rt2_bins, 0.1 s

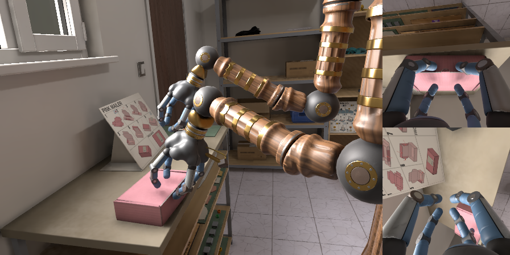R 662 -218 192, 55 8 -83, -57 76 -31, 34, tips 0 -28 178, 26 0 178, 0 26 177, -26 0 178. L 577 28 72, 47 -3 -88, -57 75 -33, 71, tips 0 45 179, 45 1 179, 0 -45 179, -45 0 179. Base. Camera 266 786 454, 29 -92 -25, -96 -28 -8

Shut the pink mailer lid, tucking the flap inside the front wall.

0 123 114 126 128 122 130 204 128 128 128 128 128 128 128 128 128 128 128 128 134 128 128 128 128 128 163 128 128 128 128 128 128 128 128 128 128 128 128 128 128 128
